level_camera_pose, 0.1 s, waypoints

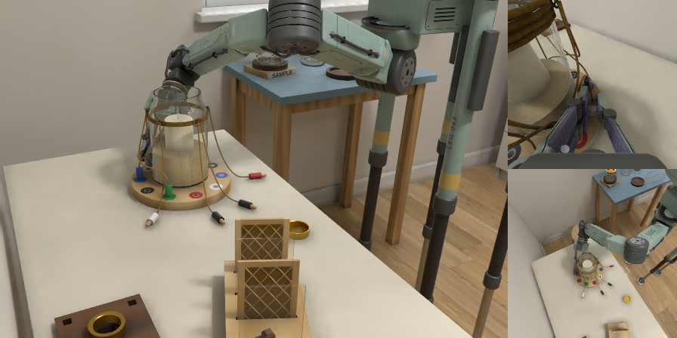R -215 468 1017, -27 59 -76, -94 2 35, 12. Base. Camera 522, 1 44 90, 100 -2 0
R446617504473559424406502535012 B500500500

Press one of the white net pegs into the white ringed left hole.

R446619504474560425406503535007 B500499500
